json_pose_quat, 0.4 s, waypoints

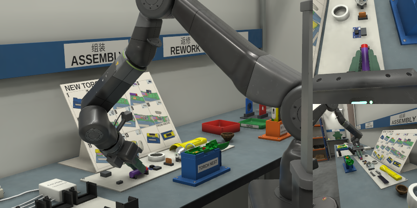R 399 425 833, 59 -42 -69, -58 -82 0, 16. Base. Camera -919 222 1240, 98 11 -16, 10 -99 -4
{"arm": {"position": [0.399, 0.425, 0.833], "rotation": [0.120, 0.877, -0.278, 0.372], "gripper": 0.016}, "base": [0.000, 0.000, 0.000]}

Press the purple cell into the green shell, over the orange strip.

{"arm": {"position": [0.399, 0.413, 0.855], "rotation": [0.118, 0.877, -0.278, 0.372], "gripper": 0.009}}
